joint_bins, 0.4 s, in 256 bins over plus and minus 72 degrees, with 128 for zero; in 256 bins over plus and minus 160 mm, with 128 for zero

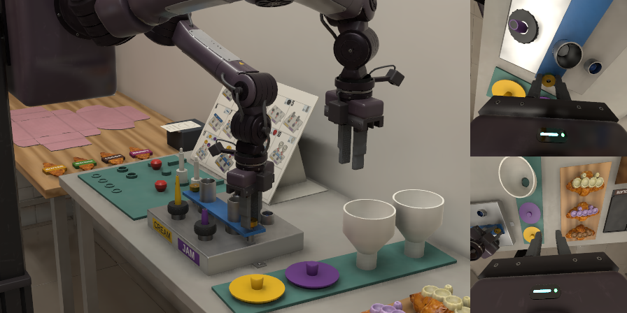R joints 122 60 -133 100 -72 12 126, 474 -361 1145, 0 0 -100, 1 -100 0, 28. L joints 72 -11 -110 62 -67 -8 98, 412 -110 944, 0 0 -100, 92 39 0, 26. Torso joints 935. Base. Camera -366 -1400 1613, 47 82 -33, 87 -50 -1

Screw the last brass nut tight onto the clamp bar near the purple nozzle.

128 128 128 128 128 128 128 64 139 122 111 131 139 145 55 0 127 128 128 128
